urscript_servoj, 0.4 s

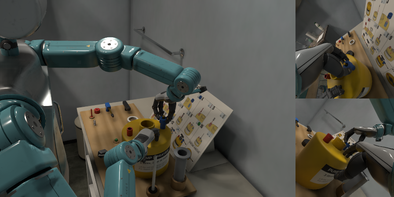R joints 32 44 -59 133 1 -47 47, 424 -48 152, 42 33 -85, 67 53 53, 70, tips 15 4 124, 23 89 126, 6 90 125. L joints 102 -15 -110 40 96 -115 157, 518 37 208, 0 0 -100, 28 -96 0, 23, tips 15 -27 124, 23 -64 125, 6 -64 125. Torso joints 326. Base. Camera 143 -644 696, 36 81 -47, 92 -39 5
servoj([0.5609, 0.7704, -1.0263, 2.3279, 0.0233, -0.8169, 0.8155]) # right
rq_move(68) # right
set_thumb([0.015, 0.004, 0.124]) # right
set_index([0.023, 0.089, 0.126]) # right
set_middle([0.006, 0.090, 0.125]) # right
servoj([1.7718, -0.2650, -1.9247, 0.6988, 1.6778, -1.9993, 2.7341]) # left
rq_move(195) # left
set_thumb([0.015, -0.027, 0.124]) # left
set_index([0.023, -0.064, 0.125]) # left
set_middle([0.006, -0.064, 0.125]) # left
set_torso([0.326])
set_base([0.000, 0.000, 0.0000])

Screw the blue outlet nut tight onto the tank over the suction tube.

servoj([0.5456, 0.7605, -1.0308, 2.2943, 0.0065, -0.7903, 0.8144]) # right
rq_move(70) # right
set_thumb([0.015, 0.005, 0.124]) # right
set_middle([0.006, 0.089, 0.125]) # right
servoj([1.7517, -0.2734, -1.9318, 0.6772, 1.6656, -1.9874, 2.7247]) # left
rq_move(235) # left
set_thumb([0.016, -0.046, 0.118]) # left
set_index([0.022, -0.053, 0.122]) # left
set_middle([0.006, -0.057, 0.122]) # left
set_base([0.000, 0.000, 0.0001])
